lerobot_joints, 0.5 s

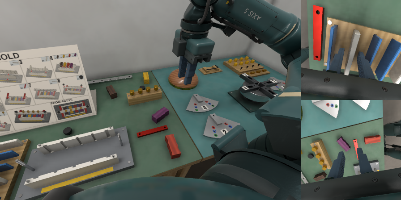R joints 100 74 -71 124 -71 112 -21, 327 -312 239, 0 0 -100, -96 27 0, 29. L joints 109 59 -125 107 -86 70 -61, 432 304 42, 0 0 -100, 97 -26 0, 31. Torso joints 392. Base. Camera 99 -44 464, 61 -39 -69, -53 -85 0
{"right_j1.pos": 99.6, "right_j2.pos": 74.5, "right_j3.pos": -70.8, "right_j4.pos": 124.1, "right_j5.pos": -71.0, "right_j6.pos": 111.9, "right_j7.pos": -20.9, "right_grip.pos": 26, "left_j1.pos": 109.0, "left_j2.pos": 59.4, "left_j3.pos": -124.6, "left_j4.pos": 107.4, "left_j5.pos": -86.0, "left_j6.pos": 69.9, "left_j7.pos": -60.5, "left_grip.pos": 28, "t1.pos": 391.5, "forward.pos": 0.0, "left.pos": 0.0, "turn_left.pos": 0.0}

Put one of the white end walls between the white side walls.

{"right_j1.pos": 99.6, "right_j2.pos": 74.5, "right_j3.pos": -70.8, "right_j4.pos": 124.1, "right_j5.pos": -71.0, "right_j6.pos": 111.9, "right_j7.pos": -20.9, "right_grip.pos": 26, "left_j1.pos": 109.0, "left_j2.pos": 59.4, "left_j3.pos": -124.6, "left_j4.pos": 107.3, "left_j5.pos": -86.0, "left_j6.pos": 69.9, "left_j7.pos": -60.5, "left_grip.pos": 0, "t1.pos": 391.5, "forward.pos": 0.0, "left.pos": 0.2, "turn_left.pos": 0.0}
